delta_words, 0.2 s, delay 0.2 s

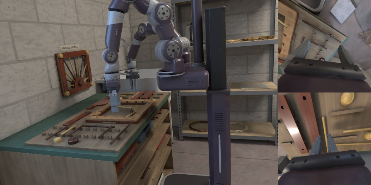R -75 353 1715, 1 100 -2, -96 1 28, 21. L -130 275 968, -1 100 0, 0 0 -100, 94. Base. Camera 435, -2 22 97, 99 10 0

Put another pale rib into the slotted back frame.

R right 3 down 20 away 10 tipaway 1 cw 2 L right 0 B500500500
